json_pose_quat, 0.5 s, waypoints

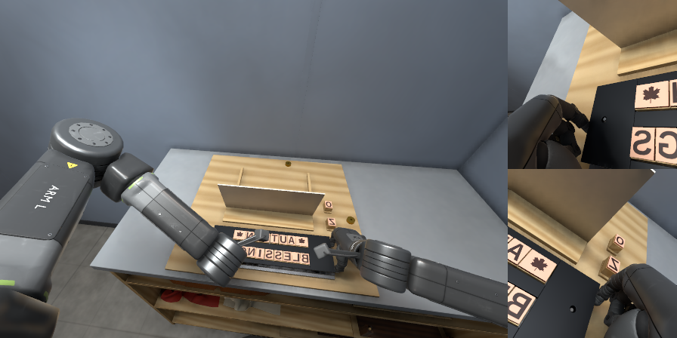R 359 -179 904, -1 6 -100, 100 -4 -1, 35, tips 8 14 124, 12 84 125, 6 43 73, -9 41 64, -21 39 59. L 323 153 901, -2 8 -100, -80 -60 -3, 46, tips 15 -5 124, 15 -88 126, 6 -44 74, -10 -40 66, -21 -39 60. Base. Head 7 42. Camera 76 9 1469, 73 9 -68, 12 -99 0
{"right": {"position": [0.359, -0.179, 0.904], "rotation": [0.025, -0.720, -0.693, -0.015], "gripper": 0.035, "thumb": [0.008, 0.014, 0.124], "index": [0.012, 0.084, 0.125], "middle": [0.006, 0.043, 0.073], "ring": [-0.009, 0.041, 0.064], "little": [-0.021, 0.039, 0.059]}, "left": {"position": [0.323, 0.153, 0.901], "rotation": [0.032, -0.893, 0.447, 0.029], "gripper": 0.046, "thumb": [0.015, -0.005, 0.124], "index": [0.015, -0.088, 0.126], "middle": [0.006, -0.044, 0.074], "ring": [-0.010, -0.040, 0.066], "little": [-0.021, -0.039, 0.060]}, "base": [0.000, 0.000, 0.000], "head": [0.120, 0.739]}

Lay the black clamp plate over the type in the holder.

{"right": {"position": [0.357, -0.171, 0.902], "rotation": [0.030, -0.713, -0.701, -0.021], "gripper": 0.038, "thumb": [0.015, 0.010, 0.125], "index": [0.015, 0.082, 0.125], "ring": [-0.010, 0.041, 0.064]}, "left": {"position": [0.324, 0.148, 0.899], "rotation": [0.028, -0.887, 0.460, 0.023], "gripper": 0.031, "index": [0.019, -0.072, 0.125], "ring": [-0.010, -0.040, 0.065], "little": [-0.021, -0.039, 0.059]}}
